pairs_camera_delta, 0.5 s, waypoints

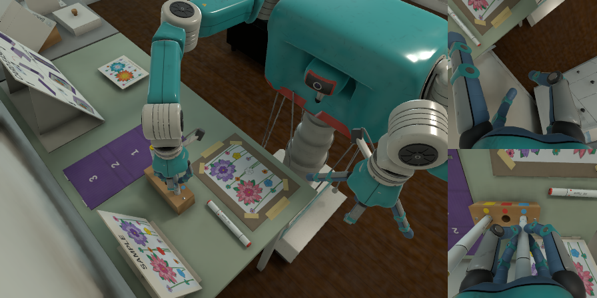R -122 76 728, -3 60 80, -1 80 -60, 11, tips 0 -11 122, 13 0 122, 0 13 123, -11 0 123. L 246 108 553, -2 59 81, 59 -64 49, 32, tips 0 23 123, 96 0 109, 0 -23 123, -94 0 110. Base. Camera 740, 3 -60 -80

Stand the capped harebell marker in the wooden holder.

R: position x=+0 y=+9 z=+11 grip=-11 thumb thumb_x=+0 thumb_y=+14 thumb_z=-9 index index_x=-23 index_y=+0 index_z=-15 middle middle_x=+0 middle_y=-25 middle_z=-16 ring ring_x=+24 ring_y=+0 ring_z=-16 | L: position x=+0 y=+0 z=+0 rotation rx=+0.0 ry=-0.1 rz=+0.1 thumb thumb_x=+0 thumb_y=+0 thumb_z=+0 index index_x=+1 index_y=+0 index_z=-1 middle middle_x=+0 middle_y=+0 middle_z=+0 ring ring_x=-3 ring_y=+0 ring_z=-3
